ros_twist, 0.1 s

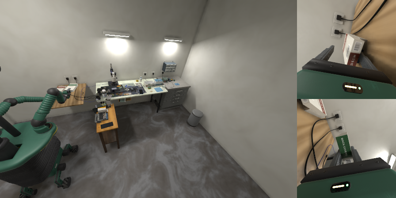R 677 -302 171, 99 -13 0, 0 0 100, 33. L 843 -53 64, 98 -14 -14, -13 2 -99, 93. Base. Camera -840 -940 1105, 73 -31 -61, -30 -95 12

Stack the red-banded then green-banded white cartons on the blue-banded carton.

right_twist: {linear: {x: 0.000, y: 0.000, z: 0.000}, angular: {x: 0.00, y: 0.00, z: 0.00}}
right_gripper: {position: 0.000}
left_twist: {linear: {x: 0.001, y: -0.003, z: -0.003}, angular: {x: 0.00, y: 0.00, z: 0.00}}
left_gripper: {position: 0.100}
cmd_vel: {linear: {x: 0.000, y: 0.000}, angular: {z: 0.00}}
